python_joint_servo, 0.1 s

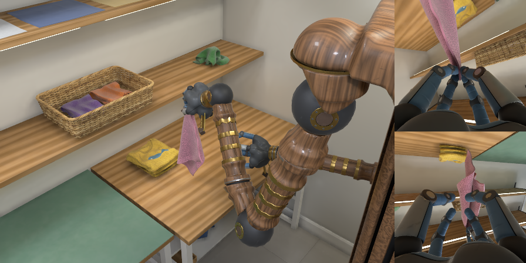R joints -13 -26 -5 115 -12 -11 -35, 586 -68 267, 94 27 -21, -5 72 69, 41, tips 0 -30 179, 30 0 179, 0 30 179, -30 0 179. L joints 32 13 -55 127 3 -77 -55, 709 26 474, 80 -29 -53, 10 93 -36, 0, tips 0 11 180, 14 -2 179, 3 -9 182, -10 2 181. Torso joints 580. Base. Camera -220 915 1196, 59 -59 -55, -72 -70 -3
right.servo_j([-0.229, -0.448, -0.092, 1.999, -0.204, -0.191, -0.618])
right.gripper.move(0.041)
right.move_thumb(0.000, -0.030, 0.179)
right.move_index(0.030, 0.000, 0.179)
right.move_middle(0.000, 0.030, 0.179)
right.move_ring(-0.030, 0.000, 0.179)
left.servo_j([0.552, 0.225, -0.961, 2.223, 0.055, -1.336, -0.964])
left.gripper.move(0.000)
left.move_thumb(0.000, 0.011, 0.180)
left.move_index(0.014, -0.002, 0.179)
left.move_middle(0.003, -0.009, 0.182)
left.move_ring(-0.010, 0.002, 0.181)
torso.move(0.580)
base.move(0.000, 0.000, 0.000)

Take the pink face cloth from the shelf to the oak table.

right.servo_j([-0.159, -0.436, -0.169, 1.962, -0.247, -0.155, -0.608])
right.move_thumb(0.000, -0.031, 0.179)
right.move_ring(-0.031, 0.000, 0.179)
left.move_thumb(0.000, -0.024, 0.154)
left.move_index(-0.031, 0.000, 0.142)
left.move_middle(0.000, 0.041, 0.140)
left.move_ring(0.035, 0.000, 0.139)
